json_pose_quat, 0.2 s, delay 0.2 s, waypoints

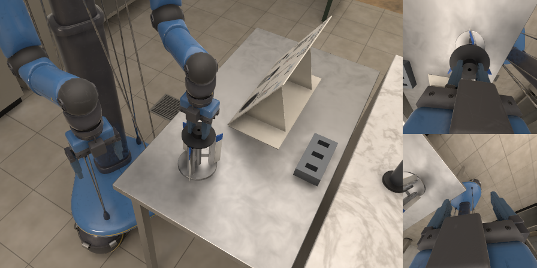R 426 -175 202, 0 0 -100, 0 -100 0, 94. L 448 108 164, 0 0 -100, -90 -43 0, 34. Base. Camera 987 -283 934, -52 39 -76, 57 82 3
{"right": {"position": [0.426, -0.175, 0.202], "rotation": [0.000, 1.000, 0.000, 0.000], "gripper": 0.094}, "left": {"position": [0.448, 0.108, 0.164], "rotation": [0.000, 0.846, -0.534, 0.001], "gripper": 0.034}, "base": [0.000, 0.000, 0.000]}

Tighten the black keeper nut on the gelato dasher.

{"right": {"position": [0.426, -0.175, 0.201]}, "left": {"position": [0.449, 0.108, 0.159], "rotation": [0.000, 0.777, -0.629, 0.001], "gripper": 0.024}}
